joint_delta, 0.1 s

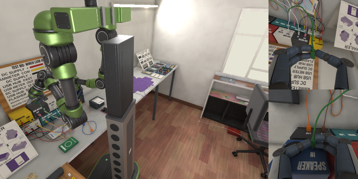R joints -1 5 85 -40 -91 -80, 506 -284 936, 10 -1 -100, 11 99 0, 4, tips 0 -11 127, 12 10 130, -12 9 131. L joints -22 -7 132 -46 -106 -81, 462 165 1157, 48 -7 -88, 6 100 -5, 6, tips 0 12 127, 12 -11 129, -12 -11 130. Torso joints 826. Base. Camera -447 716 1757, 28 -82 -50, -94 -33 2

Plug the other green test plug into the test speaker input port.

R504515483500505500496t500512492i500488493m500487492 L500502498500500500494t500496498i500503499m500503499 B500500500
